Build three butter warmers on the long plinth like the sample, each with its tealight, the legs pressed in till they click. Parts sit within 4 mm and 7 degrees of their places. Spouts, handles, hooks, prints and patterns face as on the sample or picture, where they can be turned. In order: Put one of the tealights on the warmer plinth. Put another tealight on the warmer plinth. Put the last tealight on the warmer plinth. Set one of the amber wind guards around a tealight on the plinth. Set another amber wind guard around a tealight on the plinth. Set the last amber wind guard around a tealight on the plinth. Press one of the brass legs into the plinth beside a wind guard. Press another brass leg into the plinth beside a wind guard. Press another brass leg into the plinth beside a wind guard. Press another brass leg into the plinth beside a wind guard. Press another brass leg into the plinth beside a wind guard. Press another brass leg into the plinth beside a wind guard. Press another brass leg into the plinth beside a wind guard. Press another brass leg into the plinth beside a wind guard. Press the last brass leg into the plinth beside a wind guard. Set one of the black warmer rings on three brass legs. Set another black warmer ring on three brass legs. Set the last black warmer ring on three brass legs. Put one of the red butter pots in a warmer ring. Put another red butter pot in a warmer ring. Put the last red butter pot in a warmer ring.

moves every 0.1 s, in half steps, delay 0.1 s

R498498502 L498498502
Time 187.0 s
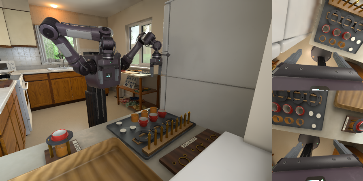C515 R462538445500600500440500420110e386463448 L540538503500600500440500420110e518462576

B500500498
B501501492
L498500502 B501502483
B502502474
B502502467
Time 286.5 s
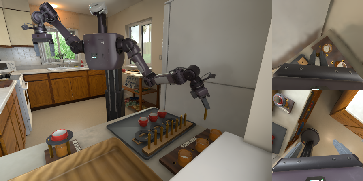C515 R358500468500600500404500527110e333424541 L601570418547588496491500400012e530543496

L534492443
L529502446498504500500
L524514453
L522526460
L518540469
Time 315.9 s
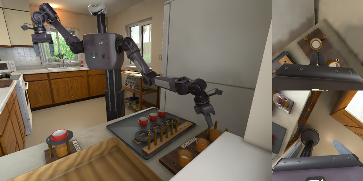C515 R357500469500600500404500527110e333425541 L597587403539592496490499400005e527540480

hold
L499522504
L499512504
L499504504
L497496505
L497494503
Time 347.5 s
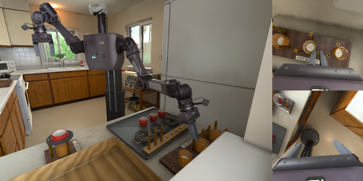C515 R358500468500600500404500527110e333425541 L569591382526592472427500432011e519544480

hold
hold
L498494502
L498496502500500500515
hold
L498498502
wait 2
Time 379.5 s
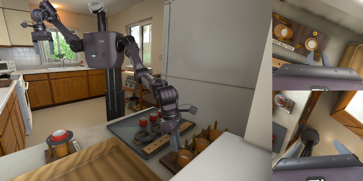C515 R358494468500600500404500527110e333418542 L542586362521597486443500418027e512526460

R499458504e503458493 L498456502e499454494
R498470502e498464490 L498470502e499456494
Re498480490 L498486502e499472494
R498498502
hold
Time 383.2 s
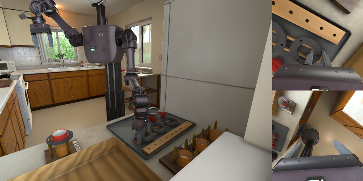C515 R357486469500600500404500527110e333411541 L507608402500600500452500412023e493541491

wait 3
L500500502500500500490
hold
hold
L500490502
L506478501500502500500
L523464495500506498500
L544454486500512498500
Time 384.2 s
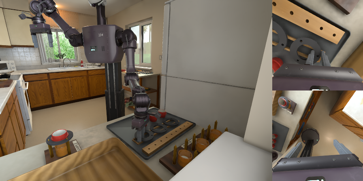C515 R357486468500600500404500527110e333411541 L508606402500600500452500412023e493541491

L565448479500520500500
L579446476502526500500
L584448473502530500500
L586450472500534500500
L584450474500534500500
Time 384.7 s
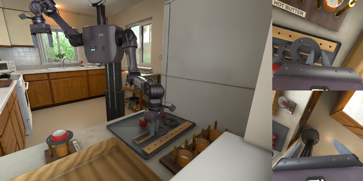C515 R358486469500600500404500527110e333411541 L528592395500600500432500426023e501536480

L582452475500534500500
L582454475500536498500
L584456474500536498500
L582462475500532500500
L579470476500528500500
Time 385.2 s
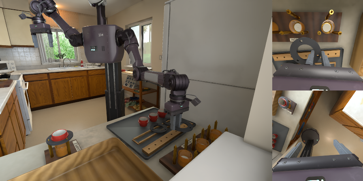C515 R358486469500600500404500527110e333411542 L549581388500600500413500451023e511527469

L569480478500524498500
L556492483500518498500
L539508489500512498500
L525520494498506498500
L510522500
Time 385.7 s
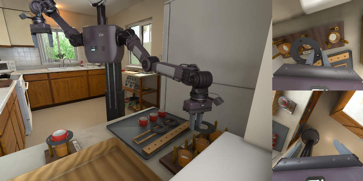C515 R358486468500600500404500527110e333411542 L568580381499600500404500471023e526509459

L500516502500500498500
L498506502
hold
hold
hold
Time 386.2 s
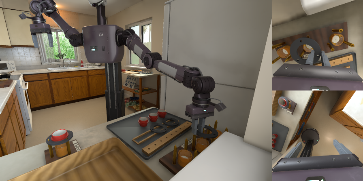C515 R358486469500600500404500527110e333411542 L569583381500600500404500471023e527507458

hold
L495494505
L494494508
L494494508
hold
hold
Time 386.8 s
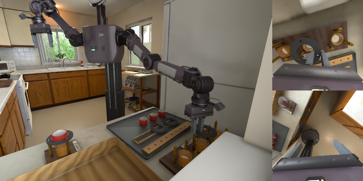C515 R358486469500600500404500527110e333411542 L568583381500600500404500471023e526509458

L499502504
L501508504500502500500
L498512502
L497512503
L497512505
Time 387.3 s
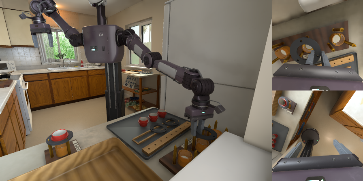C515 R358486468500600500404500527110e333411542 L569587381499600500404499472023e527505457

L497508507
hold
L497498505
hold
hold
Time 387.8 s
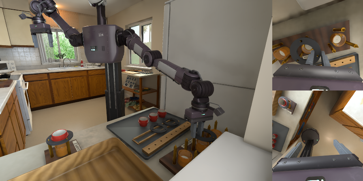C515 R358486469500600500404500527110e333411542 L569588381500600500404500472023e527504456

L499500504498500498512
hold
L497500505500500500500
hold
hold
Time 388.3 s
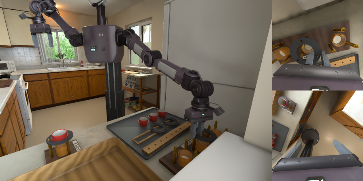C515 R358486469500600500404500527110e333411541 L568588381499600500404499472031e527504456

hold
L497492505
L497484505
L495474507
L494470520498498500500e499542531
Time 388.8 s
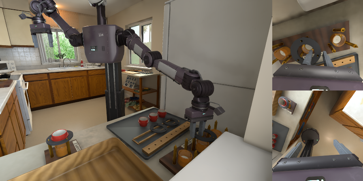C515 R358486469500600500404500527110e333411542 L569586381500600500404500472035e527507457

L495476540496496499503e492562547
L494486563493492497500
L494494581493486497500
L496506597494482499500
L496514606494480499500
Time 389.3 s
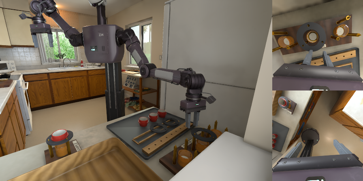C515 R358486469500600500404500527110e333411542 L568583399502600494407500462038e519528475

L494520608496478499500
L494520606498476498500
L494522606502476500500
L494524608502476502500
L494526606504476501500
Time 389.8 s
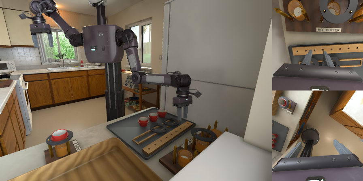C515 R358486469500600500404500527110e333411541 L567589428504600493418499442038e504540494

L494528606505478503500
L495528602505482505500
L493530596508484506500
L494528579507488505500
L495528561505492503500
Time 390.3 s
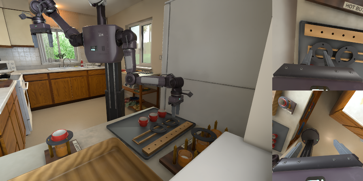C515 R357486469500600500404500527110e333411541 L565598455501600499429500429038e494543505

L498524535503496503500
L500520516502498502500
L501510504
hold
hold
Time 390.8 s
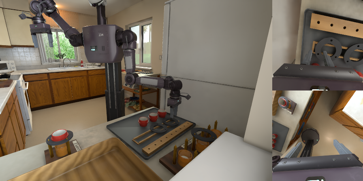C515 R358486469500600500404500527110e333411541 L565602459500600500431500428038e494543508

hold
hold
L502500500
L504500499
L502500500
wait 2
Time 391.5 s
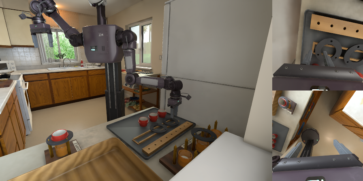C515 R358486469500600500404500527110e333411541 L566602459500600500431500428038e494543508

L498510502
L498524502498500500479
L500526502
L500522502
L500512502
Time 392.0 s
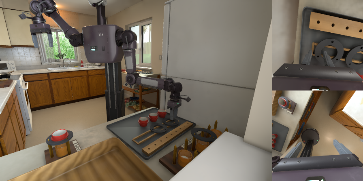C515 R357486469500600500404500527110e333411541 L565606459500600500431500428038e495543509

hold
hold
hold
hold
hold
L500486500500500500490
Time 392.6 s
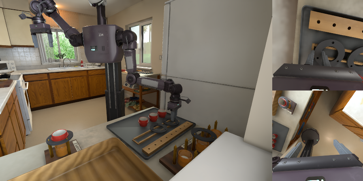C515 R358486469500600500404500527110e333411541 L566608459500600500431500428023e496543510

L500472500500498500500
L506462490500490500500
L512458481500482500500
L518456471500474500500
L521460466500468500500
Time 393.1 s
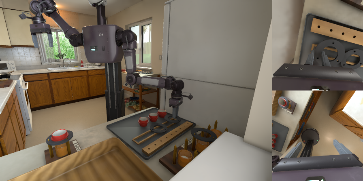C515 R357486469500600500404500527110e333411541 L568599454500600500441500419023e496543504

L523466464498464500500
L521470466498462500500
L520474469498462500500
L518476469498464500500
L516476470500464500500
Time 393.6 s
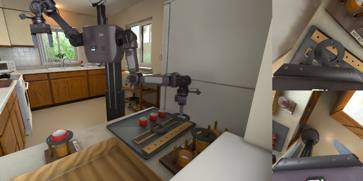C515 R358486469500600500404500527110e333411541 L574592444500600500473500404023e503541498

L518476471500462498500
L517480474498462498500
L517480474498464500500
L517480474498464500500
L515480474498462500500
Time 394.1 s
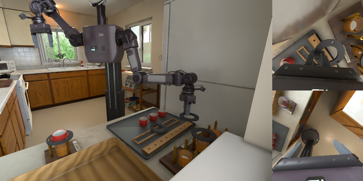C515 R358486469500600500404500527110e333411541 L579586436500600500509500400023e510539493

L515480476498462500500
L515480474500464498500
L515482474500464498500
L515482474498462500500
L517482474498462500500
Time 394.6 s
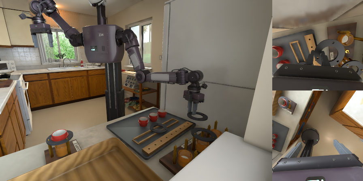C515 R358486469500600500404500527110e333411541 L584582428500600500545500410023e516535488

L517482474500462498500
L517482474500464498500
L516482472498464498500
L518484471498462500500
L518486469498462500500
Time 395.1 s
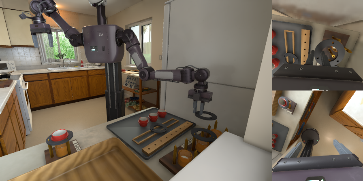C515 R358486469500600500404500527110e333411541 L589579420500600500574500433023e522529481

L520486469498464498500
L519488467500464498500
L519492467500466498500
L518500469498470498500e523466468
L515512474498476500500e520466473
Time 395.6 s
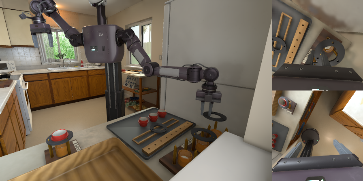C515 R358486468500600500404500527110e333411541 L594578410500600500592500461023e528520472

L512520481498484500500
L506522492498492498500
L500518500
L497508503500500498500
L497498503
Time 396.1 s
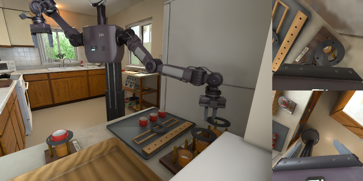C515 R358486469500600500404500527110e333411542 L596584407500600500595500468023e530516469

hold
hold
hold
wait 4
L497502503
L497508503
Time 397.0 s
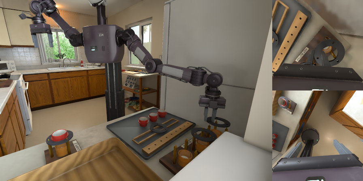C515 R358486469500600500404500527110e333411541 L596584407500600500595500468023e530516469

L498512502502500498500
L498512502
L498512502
L499510504
hold
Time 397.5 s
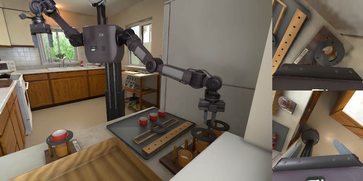C515 R358486468500600500404500527110e333411541 L596588407501600501595499468023e531514468

hold
hold
hold
hold
L497498503500500500512
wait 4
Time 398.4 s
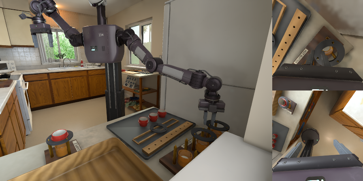C515 R358486469500600500404500527110e333411541 L596588407501600501595499468027e531514468

L498498502
L499492504
L499480504
L493478506498504500500
L482484510500512500500
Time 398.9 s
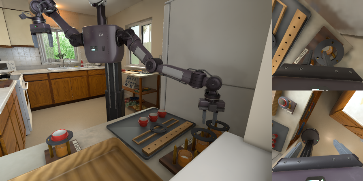C515 R358486469500600500404500527110e333411541 L596586407501600501595499468035e530516469

L473490516500522500500
L468496520500530500500
L466500522500536500503
L466502520500538500500
L468504520500536500500
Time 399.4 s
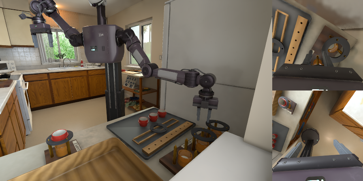C515 R358486469500600500404500527110e333411541 L589585411501600500585499447035e524525475

L470504519500536502500
L471504517502538502500
L471504517500538500500
L471506517500538500500
L473504516500538500500
